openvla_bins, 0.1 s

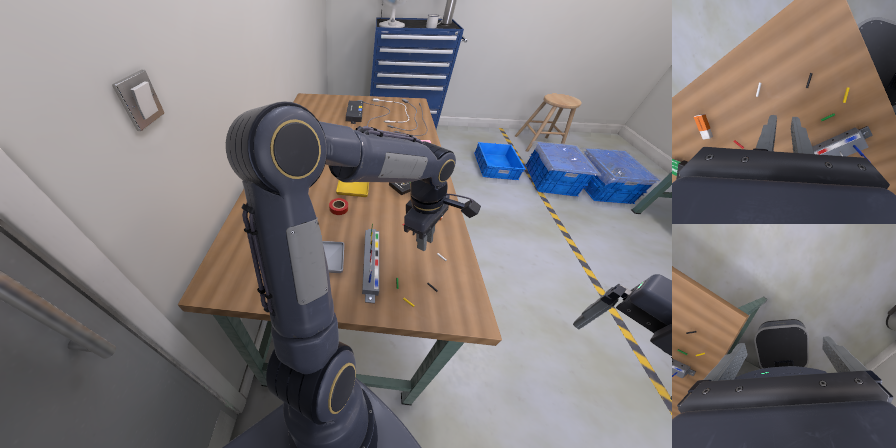R 420 187 387, 0 71 71, 56 59 -59, 110. L 218 43 660, 19 70 69, -67 61 -43, 20. Camera 1397, 0 -70 -71

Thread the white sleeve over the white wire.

128 128 128 128 128 128 255 142 129 137 140 121 149 47
